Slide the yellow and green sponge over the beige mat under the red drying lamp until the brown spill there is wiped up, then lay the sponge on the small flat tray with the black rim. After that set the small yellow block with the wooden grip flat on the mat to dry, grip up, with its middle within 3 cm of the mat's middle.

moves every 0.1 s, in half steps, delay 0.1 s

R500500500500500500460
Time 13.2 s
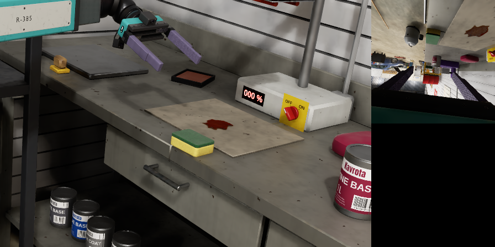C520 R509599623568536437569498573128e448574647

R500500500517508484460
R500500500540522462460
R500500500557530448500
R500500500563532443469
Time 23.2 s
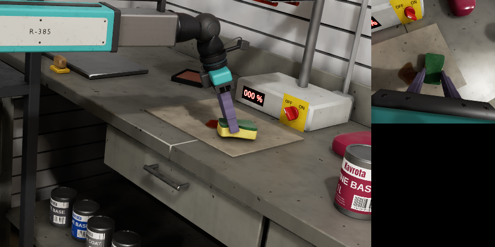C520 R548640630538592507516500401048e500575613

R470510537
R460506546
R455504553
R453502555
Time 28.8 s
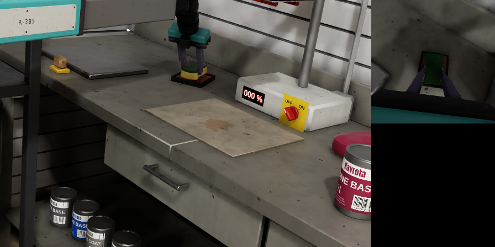C520 R523639754518588545592501461048e496576702

hold
hold
R500502500
hold
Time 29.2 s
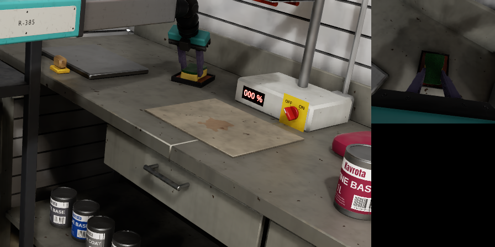C520 R523640754518587545592501461048e496578702

hold
R500500500498500500531
hold
R500500500500500500500
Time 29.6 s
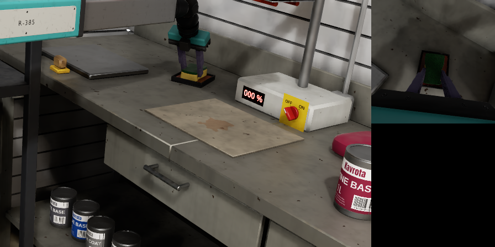C520 R523640754518588544592500461048e496578703

hold
hold
hold
R500496500
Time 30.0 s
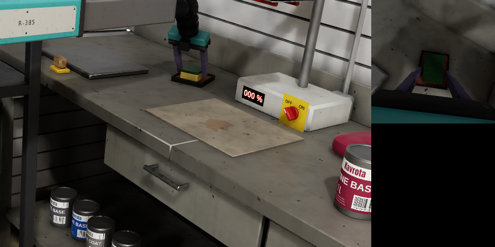C520 R523640754518588545592500461079e496578702

R497480494
R495464488
R488458485
R477466486
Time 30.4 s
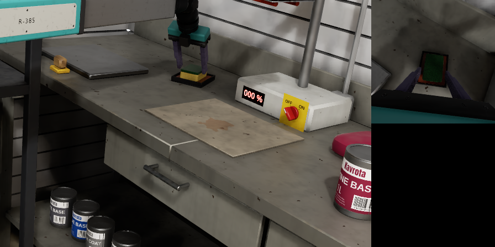C520 R522635752518587545592500461079e495575701

R448472487500496500500
R424474488502490500500
R404478488504480500500
R394484489504474500500
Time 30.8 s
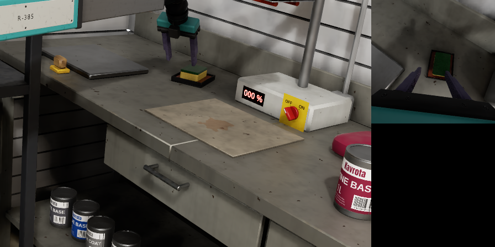C520 R510629749516587547594501466079e487569697

R390486489504470500500
R388486489504466500477
R388488489506464499500
R390488489506462499500
